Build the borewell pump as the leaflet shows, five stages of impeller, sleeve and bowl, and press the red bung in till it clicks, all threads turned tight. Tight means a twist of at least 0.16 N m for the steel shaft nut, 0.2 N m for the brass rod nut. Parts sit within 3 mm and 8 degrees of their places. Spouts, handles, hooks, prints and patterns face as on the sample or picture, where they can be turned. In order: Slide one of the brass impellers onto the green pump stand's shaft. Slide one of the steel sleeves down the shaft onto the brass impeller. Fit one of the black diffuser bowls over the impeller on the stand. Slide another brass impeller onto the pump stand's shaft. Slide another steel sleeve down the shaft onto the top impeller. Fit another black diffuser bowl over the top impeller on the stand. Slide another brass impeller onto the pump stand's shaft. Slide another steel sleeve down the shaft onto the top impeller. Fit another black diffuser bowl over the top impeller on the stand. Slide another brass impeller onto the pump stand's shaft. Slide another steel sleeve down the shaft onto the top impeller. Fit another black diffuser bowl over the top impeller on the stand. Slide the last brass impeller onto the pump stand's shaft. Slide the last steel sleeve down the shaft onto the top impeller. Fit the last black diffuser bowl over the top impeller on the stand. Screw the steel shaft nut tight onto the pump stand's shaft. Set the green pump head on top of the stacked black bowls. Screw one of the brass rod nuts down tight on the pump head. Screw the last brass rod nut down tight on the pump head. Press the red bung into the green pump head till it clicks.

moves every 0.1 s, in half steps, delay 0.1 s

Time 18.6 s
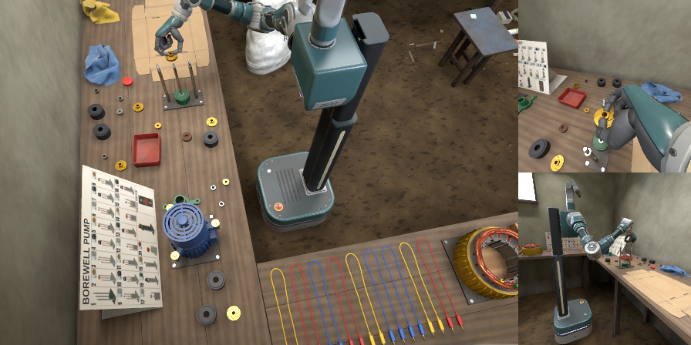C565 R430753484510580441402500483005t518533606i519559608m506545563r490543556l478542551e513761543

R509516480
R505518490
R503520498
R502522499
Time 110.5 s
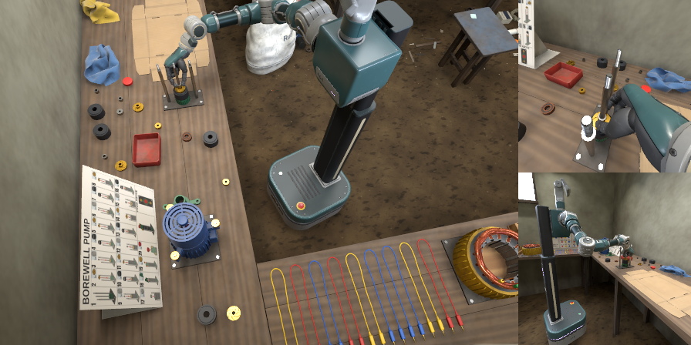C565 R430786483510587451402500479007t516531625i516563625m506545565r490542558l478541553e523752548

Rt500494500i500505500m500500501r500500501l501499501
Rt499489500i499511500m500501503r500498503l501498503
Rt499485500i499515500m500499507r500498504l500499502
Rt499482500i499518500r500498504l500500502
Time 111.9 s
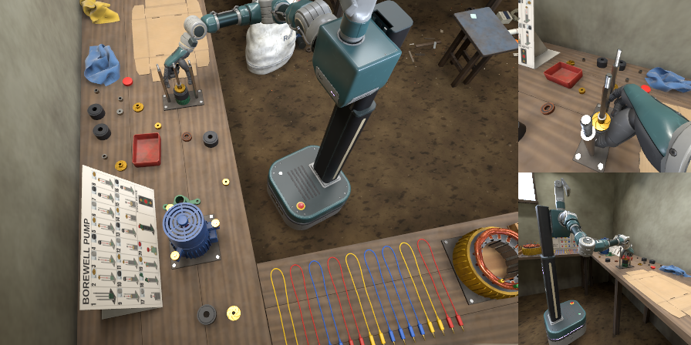C565 R430785483510587451402500479047t514505624i515590626m506544574r490540566l479539559e523752548

R499488514t501489499i501507499
R493484527500502500500t500489499i500507499
R486480539500506500500t500488499i500507499
R474476542500512500500t500496500i500501500
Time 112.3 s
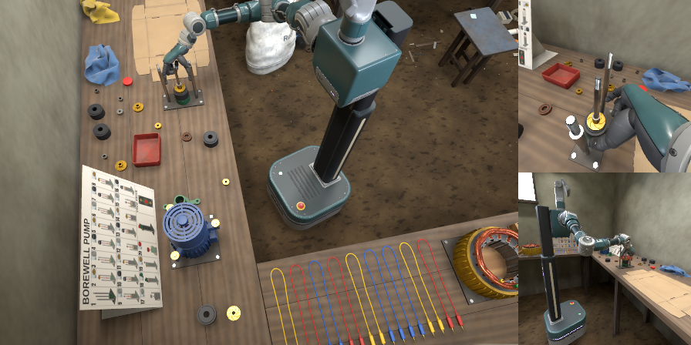C565 R428783488510587451402500481061t515494623i515598625m506544574r490540566l479540559e524751549

R460470543500518500500t500504501i500496501
R447462539501524502500t500507501
R441458533501530502500i500497500e468472501
R438452528500536500500
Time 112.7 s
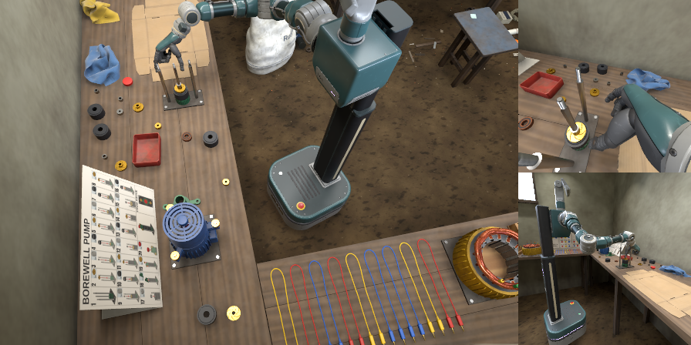C565 R418776496501587450400500498055t515499624i515594626m506544574r490540566l479540559e519746550

R438446525500538500500
R443440522501540502500
R451436520501540502500
R458430516500538500500
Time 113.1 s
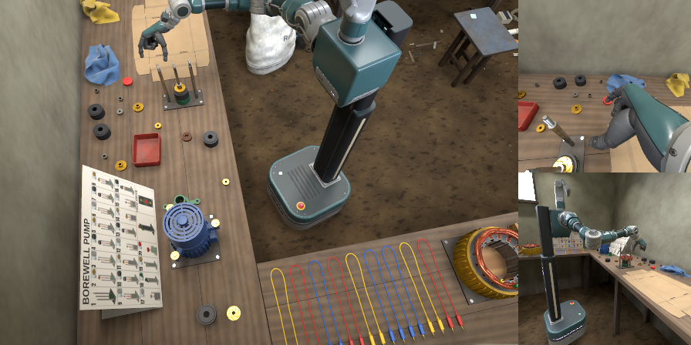C565 R405764501487586451403500525054t515500624i515593625m506544574r490540566l479540559e511740549

R463424513500538500500
R473418509501538502500
R483416506501536502500
R492422502500532500500
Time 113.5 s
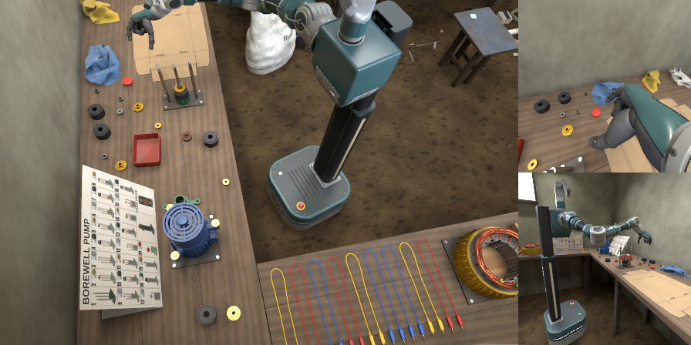C565 R398748504475586456413500550054t515500624i515593625m506544574r490540566l479540559e504735546

R496436500500526500500
R499454498502518499500
R501470497502510499500
R503484498500504500500
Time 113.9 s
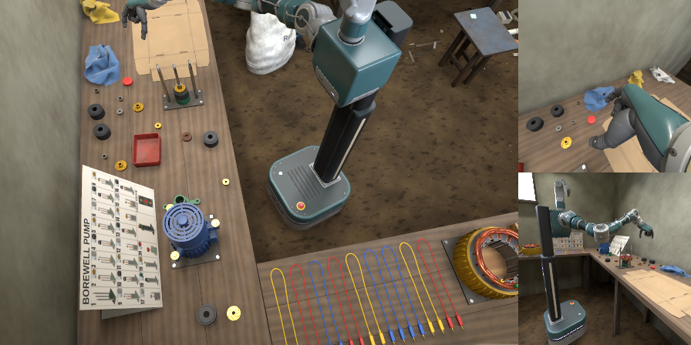C565 R396738504469587461421500562054t515500624i515593625m506544574r490540566l479540559e499732542

hold
hold
hold
hold
B501501505
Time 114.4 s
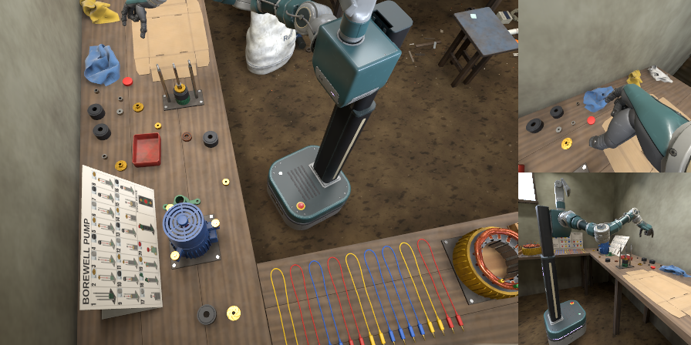C565 R397737504469587461422500562054t515500624i515593625m506544574r490540566l479540559e499732542

B503504513
B506507524
B508510534
B510512543
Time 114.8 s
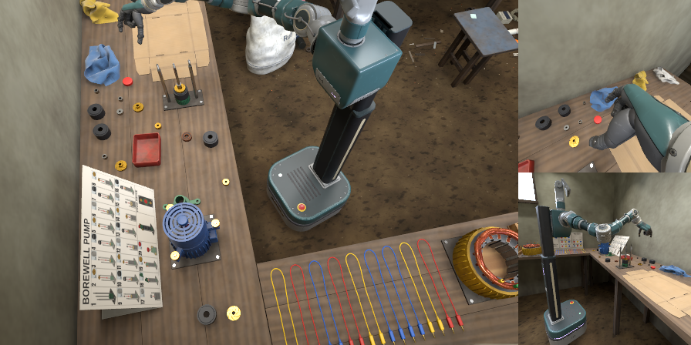C565 R393737490471587459418500557054t515500624i515593625m506544574r490540566l479540559e493732534

B512514551
B513516558
B515518565
B516520572
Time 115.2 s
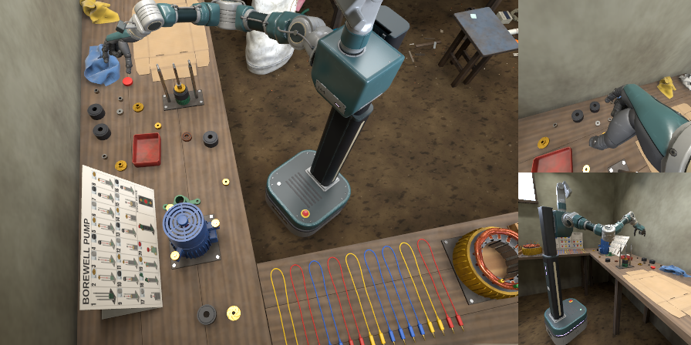C565 R388737450478587455410500543054t515500624i515593625m506544574r490540566l479540559e480732509

B517522577
B517523581
B518524583
B518524585
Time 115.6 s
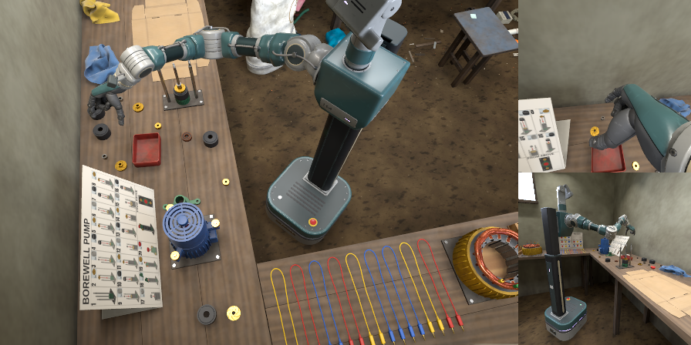C565 R393737393489587451402500521054t515500624i515593625m506544574r490540566l479540559e468732472

B519524585
B518524584
B518524582
B517523579
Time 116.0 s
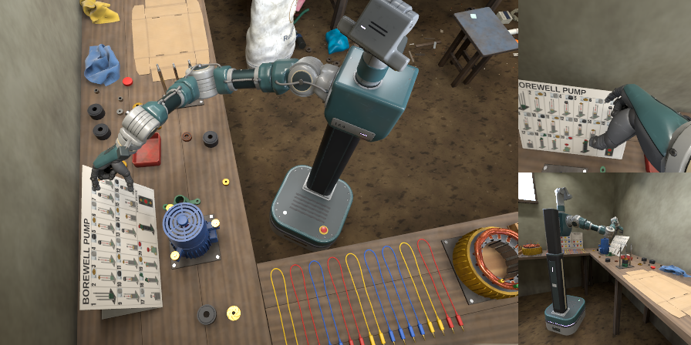C565 R412737335502587450400500497054t515500624i515593625m506544574r490540566l479540559e466732430

B517521575
B515519570
B514518564
B512516556
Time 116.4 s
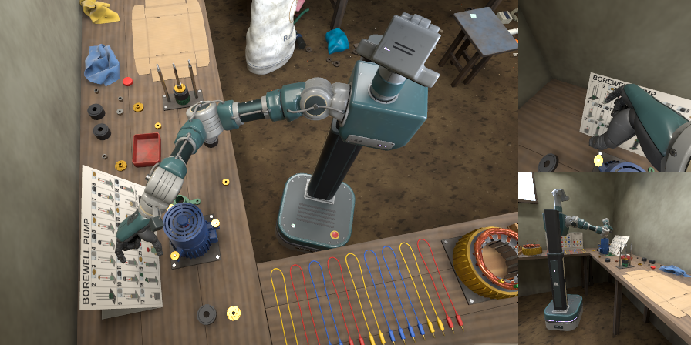C565 R438737292512587451403500477054t515500624i515593625m506544574r490540566l479540559e471732396

B511513548
B509511539
B507508530
B505506520
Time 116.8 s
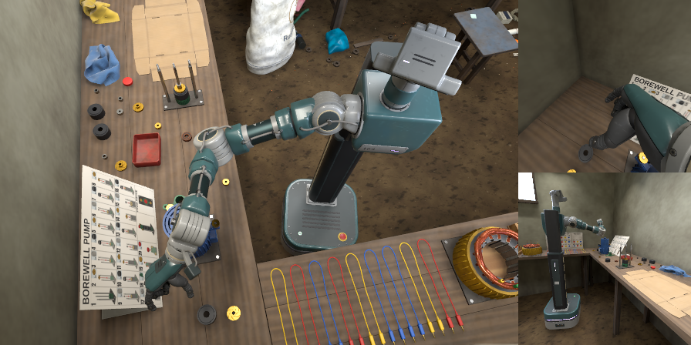C565 R457737269517587453406500465054t515500624i515593625m506544574r490540566l479540559e478732376

B503502511
hold
hold
hold
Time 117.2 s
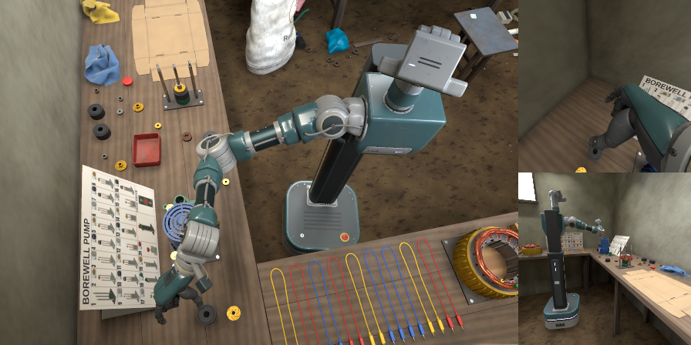C565 R460737266518587453407500464054t515500624i515593625m506544574r490540566l479540559e479732373

hold
hold
hold
hold
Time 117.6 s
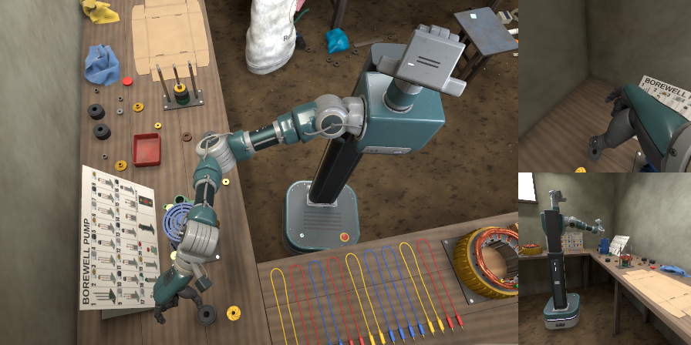C565 R461737266518587453407500464054t515500624i515593625m506544574r490540566l479540559e479732373

hold
R504506502500504500500
R505518504500508500500
R509536507500512500500
R511550510500518500500
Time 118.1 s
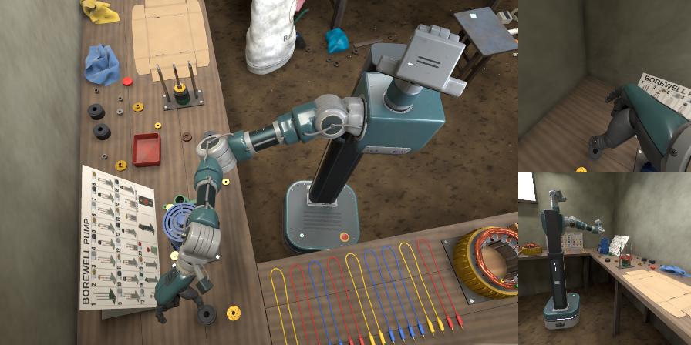C565 R461741266516587453405500468054t515500624i515593625m506544574r490540566l479540559e480734374

R517568513500526500500
R524580516500532500500
R527584518500534500500
R528582520501534502500
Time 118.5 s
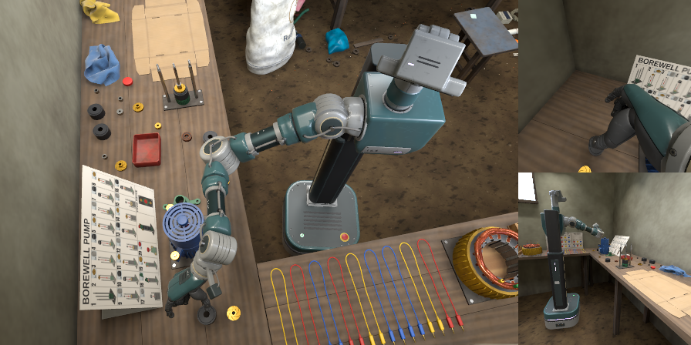C565 R464757268506586450401500489054t515500624i515593625m506544574r490540566l479540559e482742375

R528580520501536502500
R530576519500536500500e526544489
R528572520500536500500
R524568521500536500500
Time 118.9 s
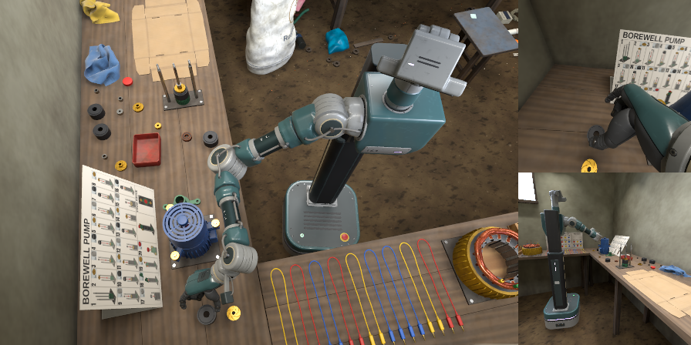C565 R469773272493586450401500514054t515500624i515593625m506544574r490540566l479540559e488751373

R520568518500534500500
R519566516501534502500
R517558513501530502500
R515548510500524500500
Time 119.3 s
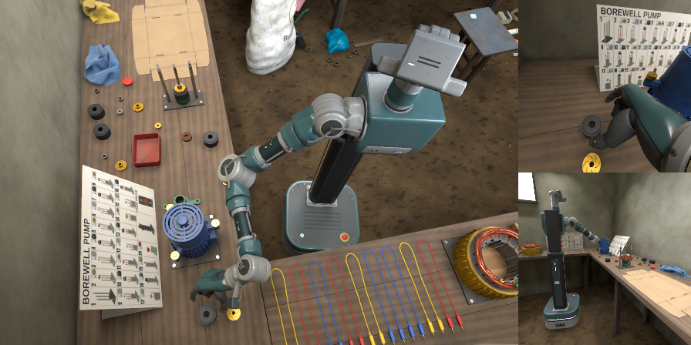C565 R473787275481586453407500537054t515500624i515593625m506544574r490540566l479540559e495760370

R511534507500516500500
R508520505500510500500e508506493
R502508503
hold
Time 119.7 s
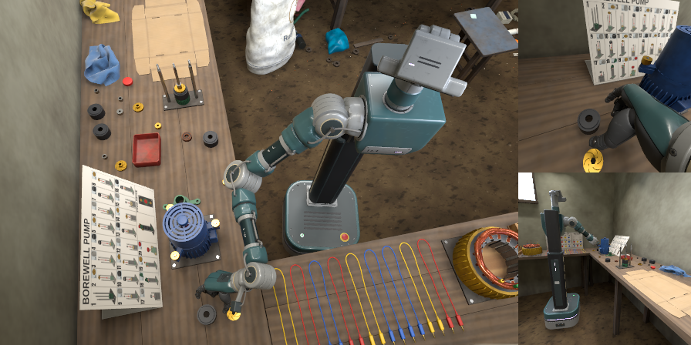C565 R474792276477586455411500545054t515500624i515593625m506544574r490540566l479540559e498762368

hold
R504498502
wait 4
R501498502
R499498503
hold
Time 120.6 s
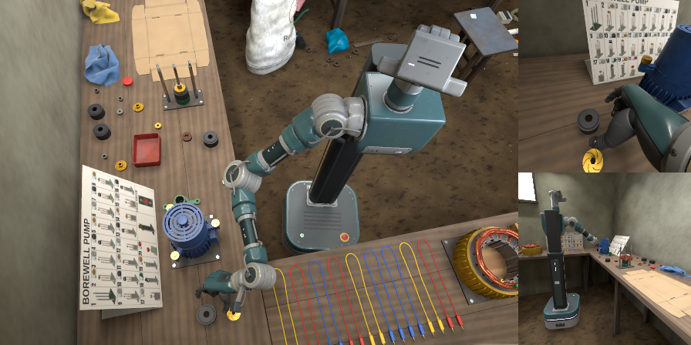C565 R474792276478586455411500545054t515500624i515593625m506544574r490540566l479540559e498762368

hold
hold
R501502497
R499508494
R494516487
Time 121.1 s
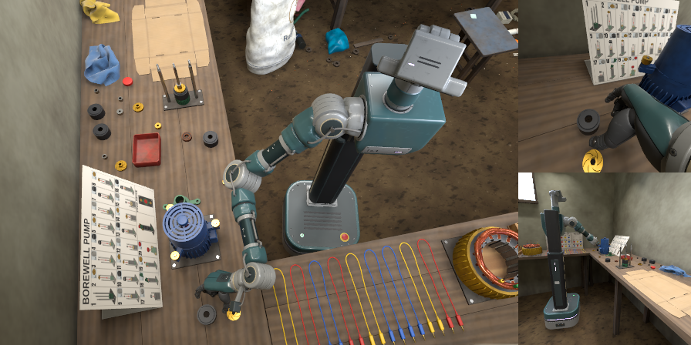C565 R473793276478586455411500545054t515500624i515593625m506544574r490540566l479540559e498763368

R490522480
R488526477
R488528477
R490528483
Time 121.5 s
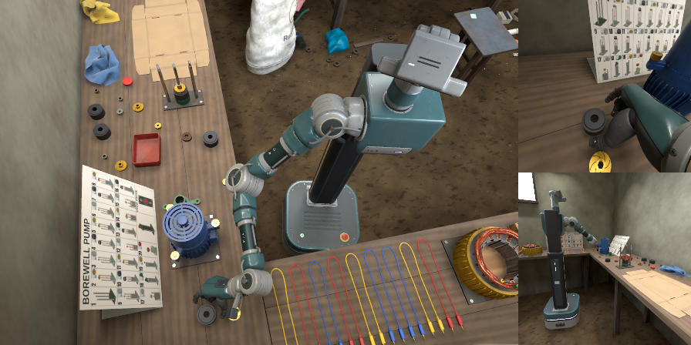C565 R471798271478587455411500545054t515500624i515593625m506544574r490540566l479540559e501764364

R496526489
R500520496
R500516500
R501510502
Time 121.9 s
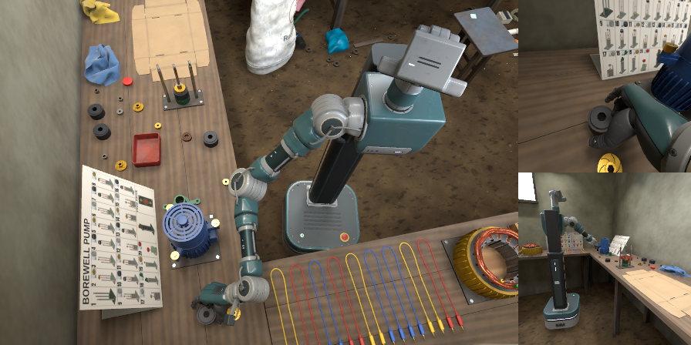C565 R470803269478587455411500545054t515500624i515593625m506544574r490540566l479540559e502765363

R502506503
hold
hold
hold
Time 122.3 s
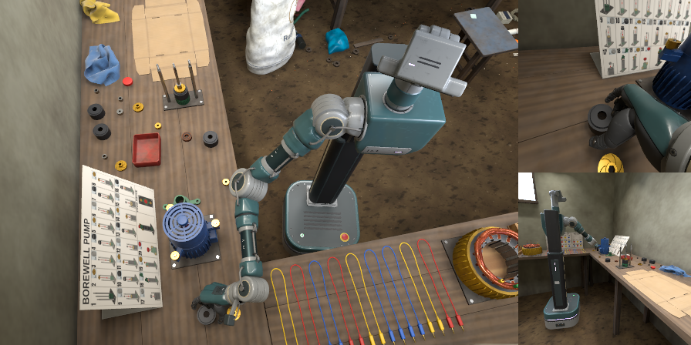C565 R470805269478587455411500545054t515500624i515593625m506544574r490540566l479540559e503765363

R502500503t500505500i500494500
R502502503
Rt500505500i500494500
R503498501t500505500i500494500
Rt500505500i500494500
